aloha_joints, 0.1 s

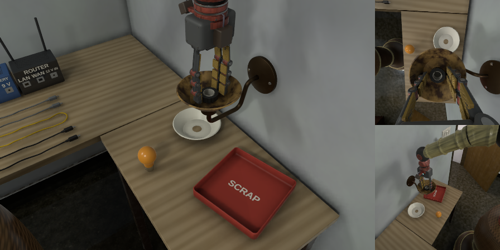R joints -22 13 45 64 1 58 89, 621 238 249, -1 1 -100, 92 38 -1, 53. Torso joints 258. Camera 438 -292 662, 17 71 -68, 96 -27 -5
[-0.376, 0.220, 0.783, 1.123, 0.016, 1.021, 1.548, 0.40, 0.258]

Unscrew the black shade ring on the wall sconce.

[-0.376, 0.217, 0.784, 1.126, 0.013, 1.017, 1.551, 0.27, 0.258]
